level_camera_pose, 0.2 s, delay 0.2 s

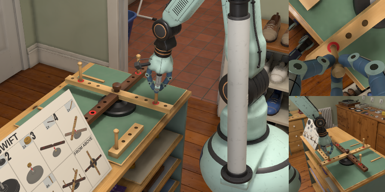R 60 871 1412, -10 99 10, 9 -9 99, 7, tips 0 -11 146, 10 6 147, -10 6 146. Base. Camera 1863, 1 54 84, 100 -2 0
R515718603490599510509491599007t500500500i500500500m500500500 B500500500

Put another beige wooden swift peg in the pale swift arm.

R515718603490599510509491599014t500495500i504503500m496503501
